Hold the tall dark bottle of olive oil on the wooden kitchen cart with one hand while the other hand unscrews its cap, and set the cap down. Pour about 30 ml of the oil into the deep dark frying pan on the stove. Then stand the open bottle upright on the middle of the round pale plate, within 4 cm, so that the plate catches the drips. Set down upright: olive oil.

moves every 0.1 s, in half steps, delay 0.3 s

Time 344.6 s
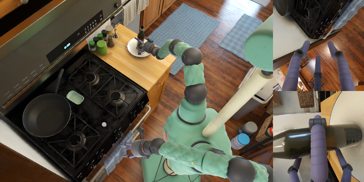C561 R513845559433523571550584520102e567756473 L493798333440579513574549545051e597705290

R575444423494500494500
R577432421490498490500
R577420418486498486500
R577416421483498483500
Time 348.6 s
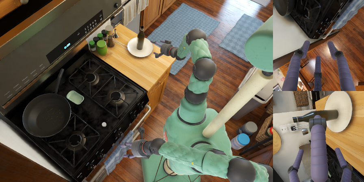C561 R541820529438542566561579508102e580715453 L493798333440579513574549545051e597705291

hold
hold
hold
hold
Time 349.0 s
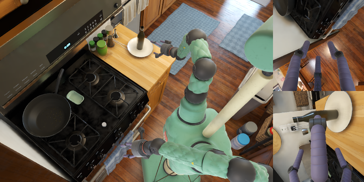C561 R541820529438542566561579508102e580715453 L493798333440579513574549545051e597705291

hold
hold
hold
hold
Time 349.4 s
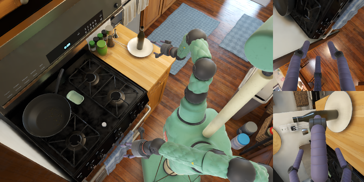C561 R541820529438542566561579508102e580715453 L493798333440579513574549545051e597705291

hold
hold
hold
hold
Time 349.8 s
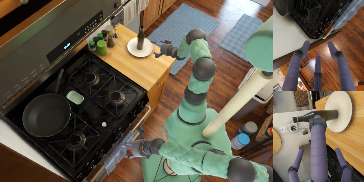C561 R541820529438542566561579508102e580715453 L493798333440579513574549545051e597705291

hold
hold
hold
hold
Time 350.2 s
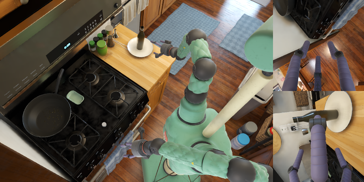C561 R541820529438542566561579508102e580715453 L493798333440579513574549545051e597705291

hold
hold
hold
hold
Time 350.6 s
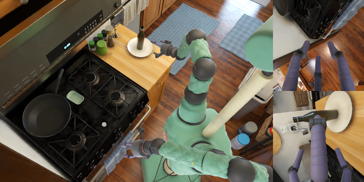C561 R541820529438542566561579508102e580715453 L493798333440579513574549545051e597705291

hold
hold
hold
hold
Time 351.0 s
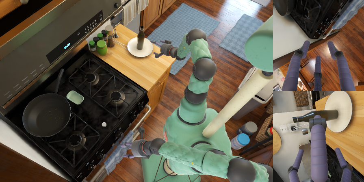C561 R541820529438542566561579508102e580715453 L493798333440579513574549545051e597705291

hold
hold
hold
hold
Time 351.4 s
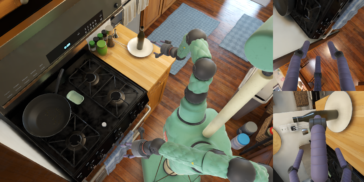C561 R541820529438542566561579508102e580715453 L493798333440579513574549545051e597705291

hold
hold
hold
hold
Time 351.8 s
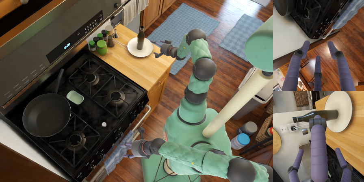C561 R541820529438542566561579508102e580715453 L493798333440579513574549545051e597705291

hold
hold
hold
hold
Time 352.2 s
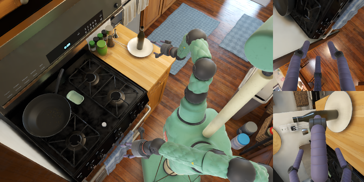C561 R541820529438542566561579508102e580715453 L493798333440579513574549545051e597705291

hold
hold
hold
hold
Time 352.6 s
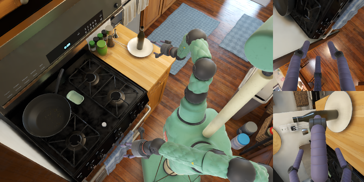C561 R541820529438542566561579508102e580715453 L493798333440579513574549545051e597705291

hold
hold
hold
hold
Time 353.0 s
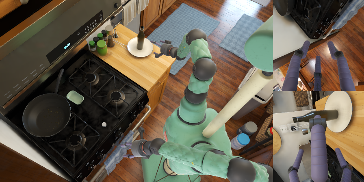C561 R541820529438542566561579508102e580715453 L493798333440579513574549545051e597705291

hold
hold
hold
hold
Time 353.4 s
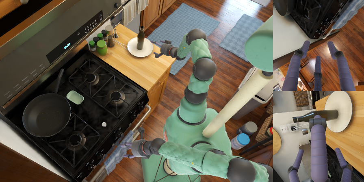C561 R541820529438542566561579508102e580715453 L493798333440579513574549545051e597705291

hold
hold
hold
hold
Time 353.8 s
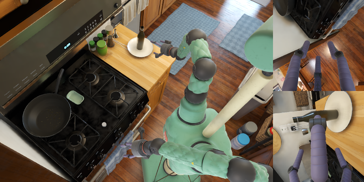C561 R541820529438542566561579508102e580715453 L493798333440579513574549545051e597705291

hold
hold
hold
hold
